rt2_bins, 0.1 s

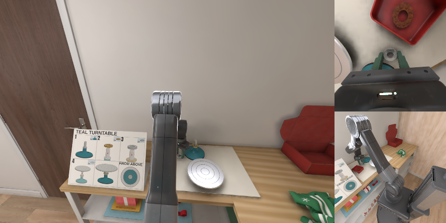R 592 -159 930, 0 0 -100, 76 65 0, 39. Base. Camera -75 -10 1554, 91 -9 -41, -10 -100 0

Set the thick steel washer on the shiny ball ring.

0 128 127 141 128 128 128 187 128 128 128
